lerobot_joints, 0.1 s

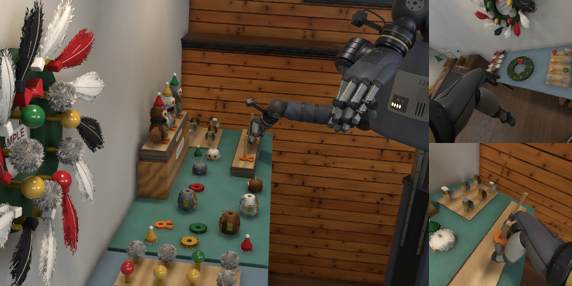R joints -43 10 61 108 6 -65 92, 54 -686 54, 29 -24 -93, -59 -81 2, 19, tips 17 22 107, 17 69 108, 6 44 68, -10 42 61, -21 40 55. L joints 103 37 -70 102 72 -98 60, 554 134 482, 0 0 -100, -100 0 0, 96, tips 15 12 123, 21 -106 124, 4 -106 125, -13 -107 122, -28 -104 102. Torso joints 786. Base. Camera 1332 672 775, -59 -72 -37, -79 62 5
{"right_j1.pos": -43.3, "right_j2.pos": 10.4, "right_j3.pos": 61.3, "right_j4.pos": 108.2, "right_j5.pos": 6.0, "right_j6.pos": -65.0, "right_j7.pos": 91.7, "right_grip.pos": 20, "right_thumb_x.pos": 17.1, "right_thumb_y.pos": 22.3, "right_thumb_z.pos": 106.7, "right_index_x.pos": 17.0, "right_index_y.pos": 68.8, "right_index_z.pos": 107.6, "right_middle_x.pos": 6.1, "right_middle_y.pos": 43.5, "right_middle_z.pos": 67.9, "right_ring_x.pos": -9.6, "right_ring_y.pos": 41.9, "right_ring_z.pos": 60.5, "right_little_x.pos": -21.0, "right_little_y.pos": 40.2, "right_little_z.pos": 54.9, "left_j1.pos": 103.0, "left_j2.pos": 36.7, "left_j3.pos": -70.4, "left_j4.pos": 101.6, "left_j5.pos": 72.2, "left_j6.pos": -98.2, "left_j7.pos": 60.4, "left_grip.pos": 100, "left_thumb_x.pos": 15.1, "left_thumb_y.pos": 12.0, "left_thumb_z.pos": 123.1, "left_index_x.pos": 21.1, "left_index_y.pos": -105.7, "left_index_z.pos": 124.2, "left_middle_x.pos": 4.0, "left_middle_y.pos": -106.2, "left_middle_z.pos": 125.3, "left_ring_x.pos": -12.5, "left_ring_y.pos": -106.9, "left_ring_z.pos": 121.5, "left_little_x.pos": -28.1, "left_little_y.pos": -104.4, "left_little_z.pos": 102.2, "t1.pos": 785.8, "forward.pos": 0.0, "left.pos": 0.0, "turn_left.pos": 0.0}

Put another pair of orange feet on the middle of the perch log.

{"right_j1.pos": -42.0, "right_j2.pos": 9.9, "right_j3.pos": 60.2, "right_j4.pos": 105.8, "right_j5.pos": 4.2, "right_j6.pos": -62.6, "right_j7.pos": 91.9, "right_grip.pos": 17, "right_thumb_x.pos": 16.8, "right_thumb_y.pos": 22.9, "right_thumb_z.pos": 105.5, "right_index_x.pos": 18.0, "right_index_y.pos": 66.0, "right_index_z.pos": 106.7, "right_middle_x.pos": 6.1, "right_middle_y.pos": 43.5, "right_middle_z.pos": 68.0, "right_ring_x.pos": -9.7, "right_ring_y.pos": 41.9, "right_ring_z.pos": 60.4, "right_little_x.pos": -20.7, "right_little_y.pos": 40.2, "right_little_z.pos": 55.1, "left_j1.pos": 103.0, "left_j2.pos": 36.7, "left_j3.pos": -70.4, "left_j4.pos": 101.6, "left_j5.pos": 72.2, "left_j6.pos": -98.2, "left_j7.pos": 60.4, "left_grip.pos": 100, "left_thumb_x.pos": 15.1, "left_thumb_y.pos": 12.0, "left_thumb_z.pos": 123.1, "left_index_x.pos": 21.1, "left_index_y.pos": -105.7, "left_index_z.pos": 124.2, "left_middle_x.pos": 4.0, "left_middle_y.pos": -106.2, "left_middle_z.pos": 125.3, "left_ring_x.pos": -12.5, "left_ring_y.pos": -106.9, "left_ring_z.pos": 121.5, "left_little_x.pos": -28.1, "left_little_y.pos": -104.4, "left_little_z.pos": 102.2, "t1.pos": 785.8, "forward.pos": 0.0, "left.pos": 0.0, "turn_left.pos": 0.0}
